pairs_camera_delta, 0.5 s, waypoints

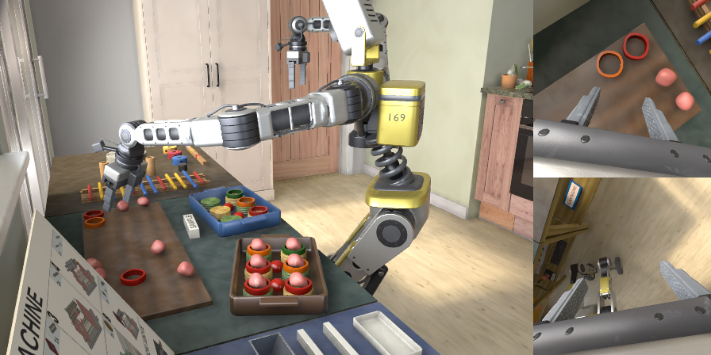R 116 -353 1737, 2 95 30, 38 -29 88, 110. L -395 64 1228, -35 83 44, 42 -28 86, 64. Base. Camera 502, -2 -95 -30

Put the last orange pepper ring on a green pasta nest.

R: position x=+0 y=+0 z=+0 | L: position x=-65 y=+7 z=-2 rotation rx=+2.5 ry=-0.9 rz=+5.3 | base forward=+0 left=+0 turn_left=+0.0
